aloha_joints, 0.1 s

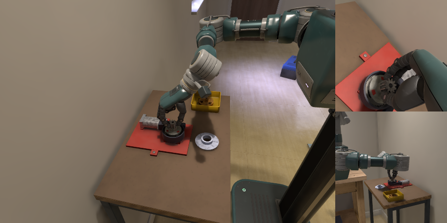R joints 84 18 -91 111 -133 82 -98, 491 112 79, -1 1 -100, 97 25 -1, 19, tips 15 29 124, 24 62 125, 6 63 125, -10 43 56, -22 42 51. Torso joints 666. Base. Camera 372 604 521, 21 -76 -61, -97 -22 -6
[1.471, 0.310, -1.596, 1.931, -2.314, 1.431, -1.715, 0.20, 0.015, 0.029, 0.124, 0.024, 0.062, 0.125, 0.006, 0.063, 0.125, -0.010, 0.043, 0.056, -0.022, 0.042, 0.051, 0.666, 0.000, 0.000, 0.000]

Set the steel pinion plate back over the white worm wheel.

[1.458, 0.311, -1.608, 1.928, -2.332, 1.421, -1.709, 0.04, 0.017, 0.049, 0.118, 0.022, 0.052, 0.122, 0.006, 0.052, 0.120, -0.011, 0.043, 0.056, -0.021, 0.041, 0.051, 0.666, 0.000, 0.000, 0.000]
